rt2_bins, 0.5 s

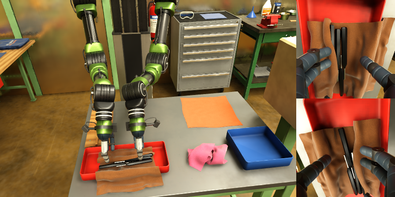R 755 -33 925, 12 0 -99, -99 -4 -12, 49, tips 0 -33 146, 12 32 146, -12 32 147. L 742 89 923, 12 2 -99, 99 12 12, 48, tips 0 33 146, 12 -32 147, -12 -32 147. Base. Camera 1353 162 1560, -84 -4 -54, -3 100 -4

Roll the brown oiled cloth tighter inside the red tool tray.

0 123 126 127 127 138 131 115 128 119 128 128 137 128 128 137 128 122 124 127 125 138 128 117 128 137 128 128 120 128 128 120 128 128 128 128
